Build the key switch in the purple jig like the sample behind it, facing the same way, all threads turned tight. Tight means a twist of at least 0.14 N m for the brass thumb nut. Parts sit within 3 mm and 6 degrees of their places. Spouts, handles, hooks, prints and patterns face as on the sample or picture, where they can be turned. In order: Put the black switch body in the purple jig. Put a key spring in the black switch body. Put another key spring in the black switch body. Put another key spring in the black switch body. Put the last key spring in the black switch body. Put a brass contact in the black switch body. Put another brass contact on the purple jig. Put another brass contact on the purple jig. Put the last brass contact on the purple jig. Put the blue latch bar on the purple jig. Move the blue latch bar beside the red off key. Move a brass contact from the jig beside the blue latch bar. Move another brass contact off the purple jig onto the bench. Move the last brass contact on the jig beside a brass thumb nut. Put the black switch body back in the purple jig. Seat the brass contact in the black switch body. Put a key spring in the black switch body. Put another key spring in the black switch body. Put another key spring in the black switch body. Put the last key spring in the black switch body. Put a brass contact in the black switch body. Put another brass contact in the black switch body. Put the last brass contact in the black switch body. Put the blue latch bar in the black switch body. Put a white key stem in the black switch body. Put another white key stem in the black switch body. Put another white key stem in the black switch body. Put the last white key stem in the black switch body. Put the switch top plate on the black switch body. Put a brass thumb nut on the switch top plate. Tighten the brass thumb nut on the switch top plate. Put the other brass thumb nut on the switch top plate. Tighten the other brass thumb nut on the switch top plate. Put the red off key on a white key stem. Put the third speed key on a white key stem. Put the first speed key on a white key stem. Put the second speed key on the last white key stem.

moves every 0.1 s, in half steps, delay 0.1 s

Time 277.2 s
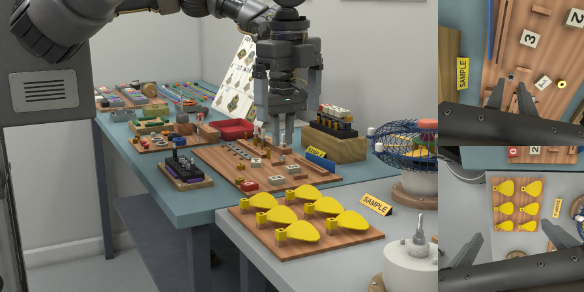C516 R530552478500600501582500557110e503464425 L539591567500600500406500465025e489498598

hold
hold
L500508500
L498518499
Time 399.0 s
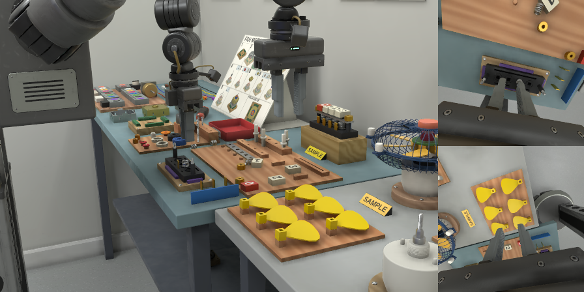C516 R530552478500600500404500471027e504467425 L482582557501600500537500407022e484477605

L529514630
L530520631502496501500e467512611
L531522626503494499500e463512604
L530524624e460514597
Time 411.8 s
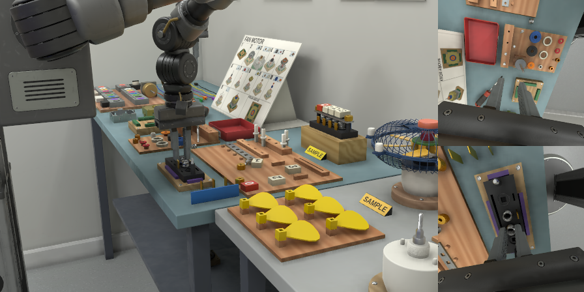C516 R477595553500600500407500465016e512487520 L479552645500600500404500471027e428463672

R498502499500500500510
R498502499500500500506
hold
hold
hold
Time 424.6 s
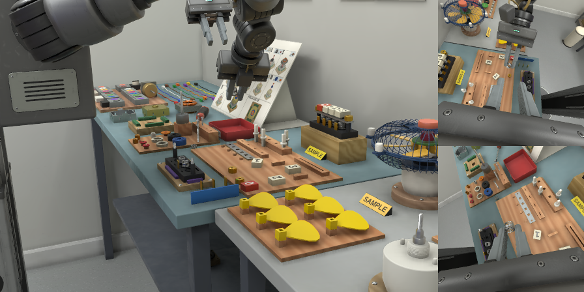C516 R509558559481575563598509519016e522479458 L501530581521571433404501471027e440475672

R498494499510490492500 L514550454
R500498500 L514550454
L514548454
L513542459
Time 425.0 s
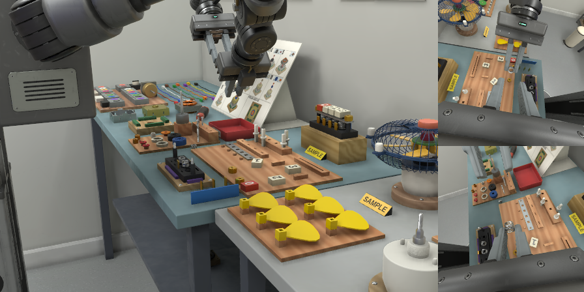C516 R508557558480571568596500529016e522481454 L504540572520571432404500472027e450480667

L510532469
L506522478
hold
L499504497
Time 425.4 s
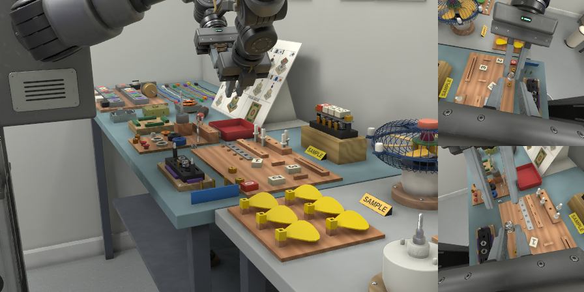C516 R509557558480571568596500529016e522481454 L506547565520571432404500471027e457484663

hold
hold
hold
L502502497
L502508492
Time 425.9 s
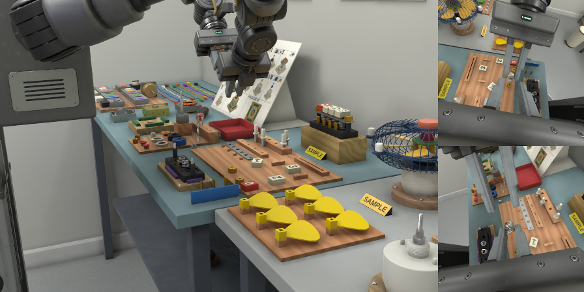C516 R509557558480571568596500529016e522481454 L506548565521571432404501471027e458484663

L504514486e513502487
L505518484500502500500
L506516483
L505516484
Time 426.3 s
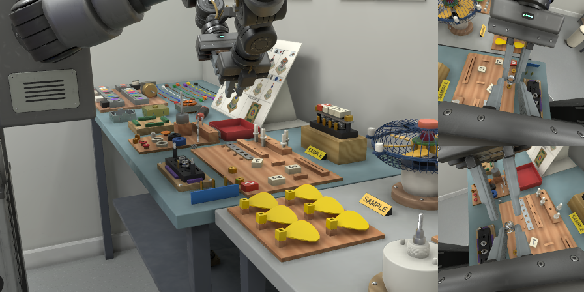C516 R509557558480571568596500529016e522481454 L507550562520571432404501472027e460485661

L504514486
L503510490
hold
hold
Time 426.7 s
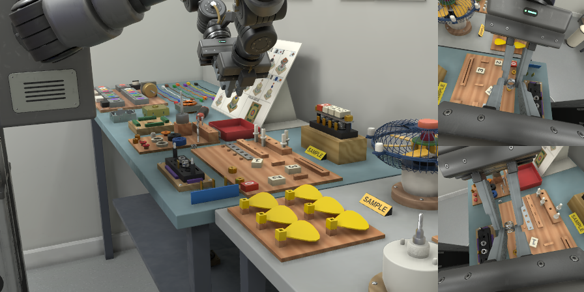C516 R509557558480571568596500529016e522481454 L508553559520571432404501472027e463487659

hold
L500500500500500500473
hold
hold
hold
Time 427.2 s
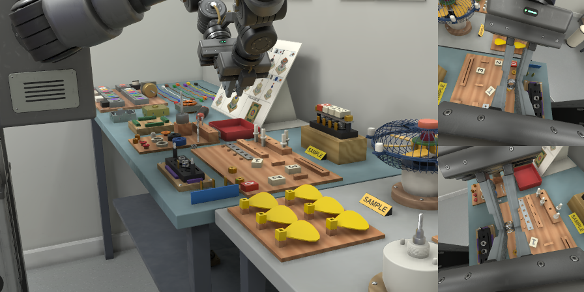C516 R509557558480571568596500529016e522481454 L508553559520571432404500472016e463487658

hold
hold
R497500501500500500510
R498500499500500500505
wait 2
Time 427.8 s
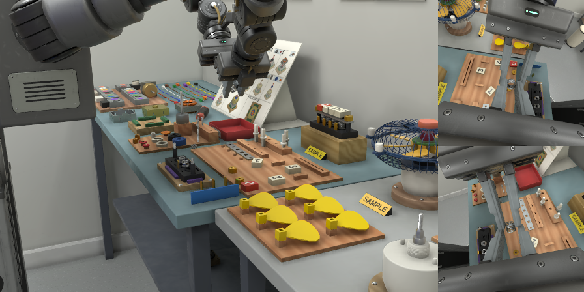C516 R508557558480571568596500529026e522481454 L508553559520571432404501472016e463487658

L498500499
hold
R501496498
R502490492
R505482484
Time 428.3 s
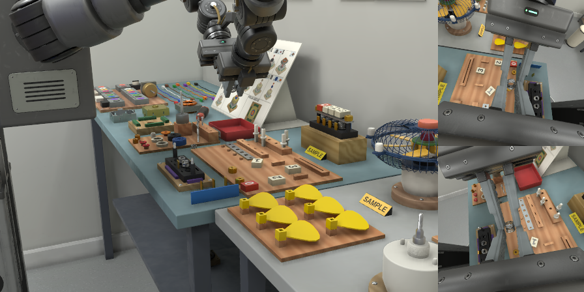C516 R509557558480571568596500529021e522481453 L508553559520571432404501472016e463487658

R507472474
R509464466
R510462461
R508466467
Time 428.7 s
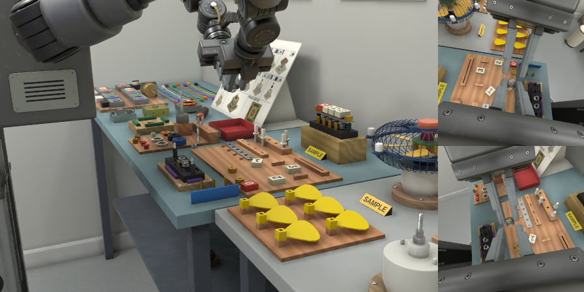C516 R510552554480571568596500528021e519478448 L508553559520571432404500472016e463487658

R506476478
R506486487
hold
R501498498
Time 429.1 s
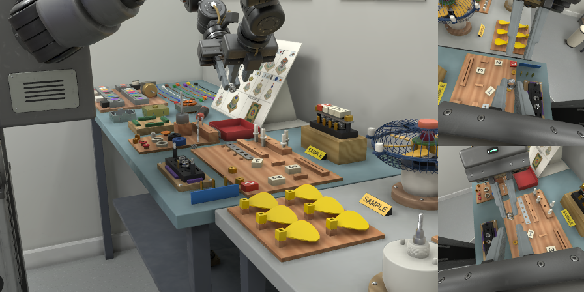C516 R511546548480571568596500529021e517476442 L508553559520571432404501472016e463487658

hold
hold
R504502482490500497500e492476505 L494494499508500502500
R511506460476500493500 L487490494519498507500
R520510425456498487500 L473490483544498515500
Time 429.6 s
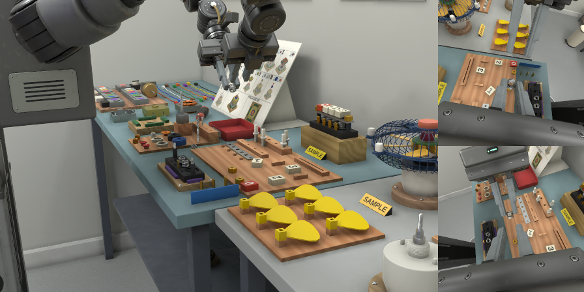C516 R512546547480572566596500529021e516474441 L508553559520572433404500472016e463486658

R527514395439498481500 L456498476571498522500
R534514371427500477500e467422543 L446508469587496527500e549364286
R538512361427502477500e476442546 L439522465588494525500e539396264
R537508363437500480500e484466526 L438546460566494519500e533458300
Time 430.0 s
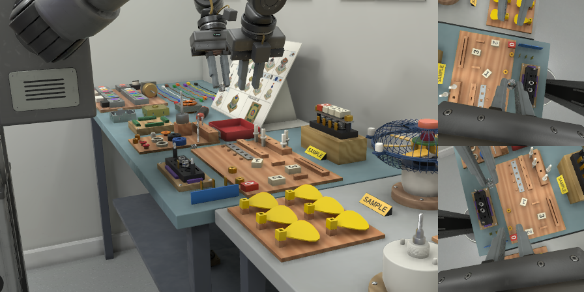C516 R517549529489593535596500529021e510460446 L501552556509594468404499471016e471464632

R537506370450500486500e492488498 L440570456538494511500e533510354
R536506376470500491500e493514454 L444592457516494505500
R535506381486500496500 L450600455
R531508383 L458598458500496500500
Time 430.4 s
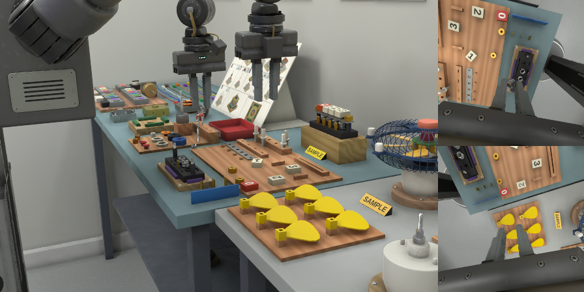C516 R524550502500600502596500529021e508457445 L489565547501600500406501466016e478463599

R528508388 L467592466
R520504416 L481582481500498500500
R513502447 L491572495
R506500478 L499554502
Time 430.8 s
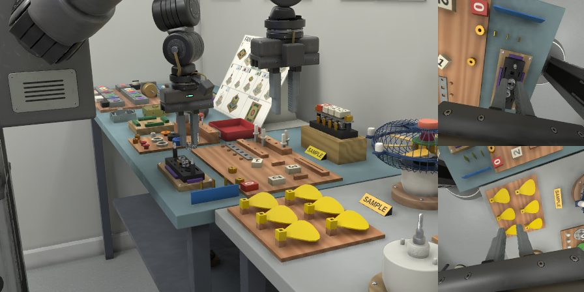C516 R530552481500600501596500529021e503462428 L482584540500600501407501464016e484477590

R503500495 L498536503e512538500
L499516502
L500506500
hold
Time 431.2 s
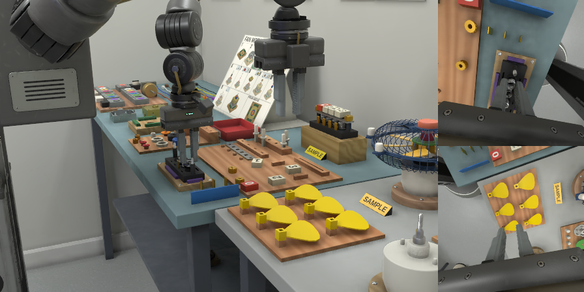C516 R531552478500600501596500529021e503463426 L482592540500600500407500464016e487485589

hold
hold
L500502500
L500504500
L500508500
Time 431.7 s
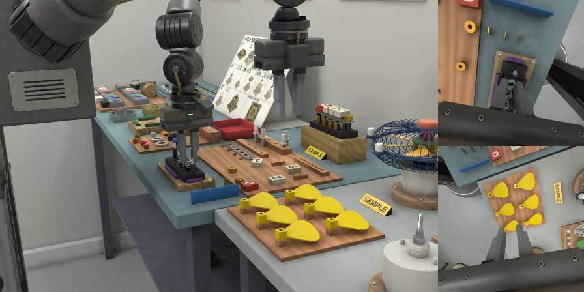C516 R531552478500600500596500529021e503463426 L482593540500600500407500464016e487485588

L499510502
L499510502
L497508501
L498504499
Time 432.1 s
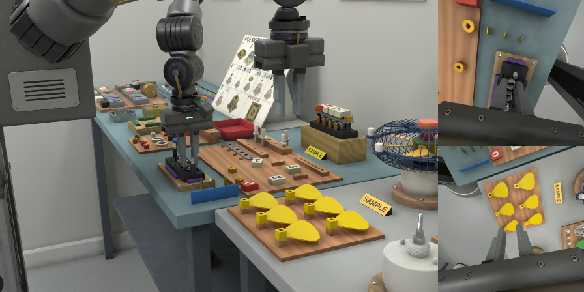C516 R531552478500600500596500529021e503463426 L482594540500600500407500464016e487487588

hold
hold
L500502500499500502510
L500502500499500502506
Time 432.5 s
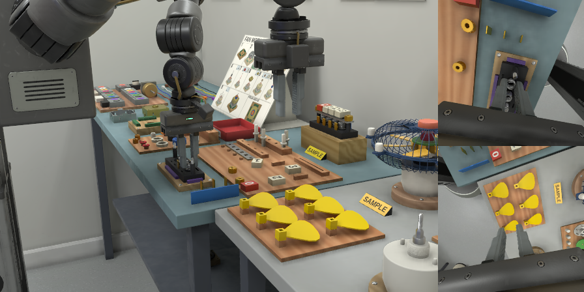C516 R531552478500600500596500529021e503463426 L482595540500600500407501464016e487487588

hold
hold
hold
hold
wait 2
